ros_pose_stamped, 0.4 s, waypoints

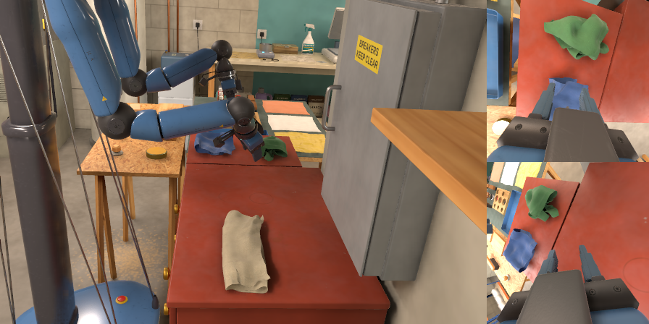R 552 -31 1017, 24 60 -76, 56 -72 -40, 44. L 503 248 1052, 24 -14 -96, -2 -99 14, 49. Base. Camera 418 -1292 1530, 8 91 -40, 100 -6 6
right_pose: {position: {x: 0.5516, y: -0.0312, z: 1.0168}, orientation: {x: -0.905, y: -0.248, z: -0.207, w: 0.277}}
right_gripper: {position: 0.0441}
left_pose: {position: {x: 0.5034, y: 0.2483, z: 1.0518}, orientation: {x: 0.990, y: 0.001, z: 0.123, w: 0.070}}
left_gripper: {position: 0.0492}
base: {forward: 0.0000, left: 0.0000, turn_left: 0.000}

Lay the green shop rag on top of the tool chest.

right_pose: {position: {x: 0.5702, y: 0.0089, z: 1.0113}, orientation: {x: -0.921, y: -0.123, z: -0.178, w: 0.324}}
right_gripper: {position: 0.0442}
left_pose: {position: {x: 0.5034, y: 0.2484, z: 1.0517}, orientation: {x: 0.990, y: 0.001, z: 0.123, w: 0.071}}
base: {forward: 0.0000, left: 0.0001, turn_left: 0.000}
